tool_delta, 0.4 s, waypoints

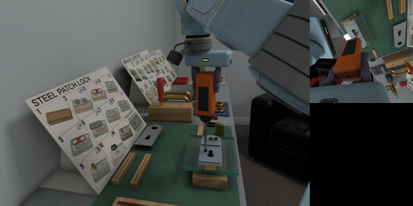R 98 154 532, -1 100 0, -87 -1 50, 41. Base. Camera 403, -3 34 94, 100 8 0

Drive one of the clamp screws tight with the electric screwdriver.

R500500504500500500490
